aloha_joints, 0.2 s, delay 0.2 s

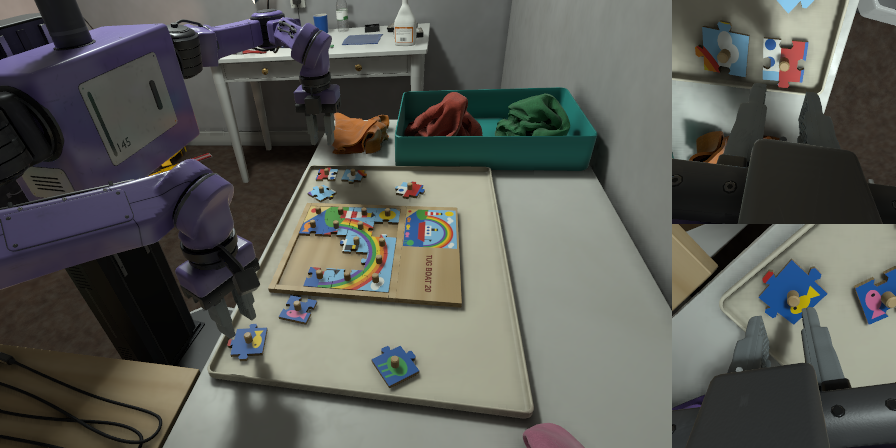R joints 96 70 77 120 -62 -99 -77, 432 -270 73, 0 0 -100, 37 93 0, 30. L joints 79 74 101 129 -54 -113 4, 392 262 109, 0 0 -100, -100 -4 0, 30. Torso joints 663. Base. Camera 740 -616 534, -29 76 -58, 95 29 -10
[1.386, 1.298, 1.764, 2.259, -0.948, -1.976, 0.077, 0.32, 1.676, 1.213, 1.345, 2.102, -1.074, -1.736, -1.344, 0.32, 0.663, 0.000, 0.000, 0.000]

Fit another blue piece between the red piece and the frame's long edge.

[1.271, 1.286, 1.677, 2.234, -1.189, -1.789, -0.018, 0.32, 1.676, 1.214, 1.345, 2.102, -1.075, -1.736, -1.344, 0.32, 0.663, 0.000, 0.000, 0.000]
